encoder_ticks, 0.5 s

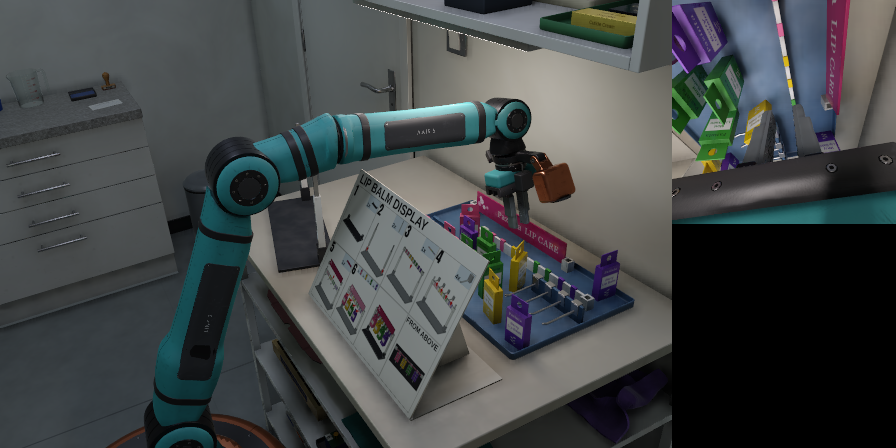R joints 14 17 77 -13 81 84, 815 -244 122, 2 -23 -97, 99 -11 4, 21. Base. Camera -135 -1032 809, 46 74 -49, 82 -56 -8
2212,2246,2928,1903,2969,2999,21,0,0,2048

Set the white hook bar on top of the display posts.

2226,2280,2916,1914,2975,3008,19,0,0,2048
